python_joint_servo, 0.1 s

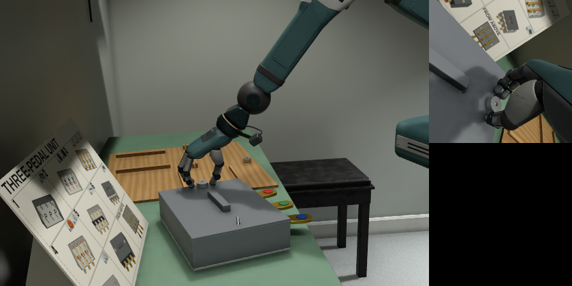R joints -65 46 98 -5 -20, 332 579 870, 23 1 -97, 17 98 5, 35, tips 16 22 124, 24 72 125, 6 72 125. Torso joints 640. Base. Camera -713 863 1261, 92 -28 -27, -30 -95 -4
arm.servo_j([-1.127, 0.801, 1.702, -0.093, -0.345])
arm.gripper.move(0.035)
arm.move_thumb(0.016, 0.022, 0.124)
arm.move_index(0.024, 0.072, 0.125)
arm.move_middle(0.006, 0.072, 0.125)
torso.move(0.640)
base.move(0.000, 0.000, 0.000)

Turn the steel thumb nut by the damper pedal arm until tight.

arm.servo_j([-1.130, 0.809, 1.673, -0.041, -0.431])
arm.move_index(0.024, 0.071, 0.125)
arm.move_middle(0.006, 0.071, 0.125)
